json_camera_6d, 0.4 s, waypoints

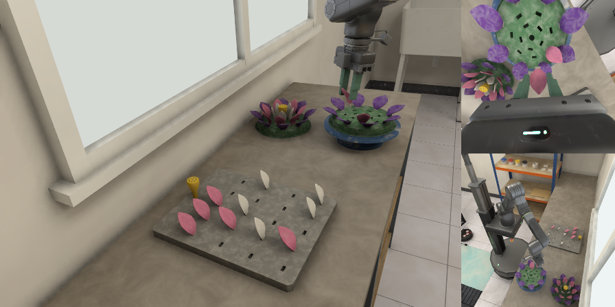R 331 -170 994, -1 89 46, 36 44 -83, 35. Base. Camera 547, -8 -86 -50
{"arm": {"position": [0.331, -0.170, 0.994], "rotation": [0.934, -0.153, 0.322, 0.356, 0.437, -0.826], "gripper": 0.035}, "base": [0.000, 0.000, 0.000]}

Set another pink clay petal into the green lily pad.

{"arm": {"position": [0.340, -0.144, 1.023], "rotation": [0.933, -0.155, 0.325, 0.360, 0.441, -0.822], "gripper": 0.029}, "base": [0.000, 0.000, 0.001]}
